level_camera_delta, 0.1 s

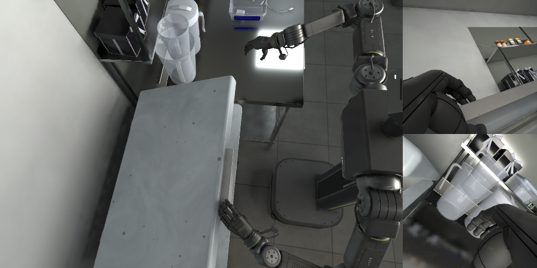R 143 943 753, -24 97 8, -92 -25 30, 59, tips 12 3 104, 18 75 105, 3 75 105, -10 76 102, -24 78 91. L 3 926 101, -48 41 78, 44 88 -19, 31, tips 12 -17 104, 18 -61 105, 4 -61 105, -11 -61 102, -23 -64 92. Camera 2041, -9 92 37, 99 10 0

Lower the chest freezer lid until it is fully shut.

R500501500501500501500t500500500i500500500m500500500r500499500l500500500 L522566496497501509497t500499500i500503500m500502500r501500500l500500500
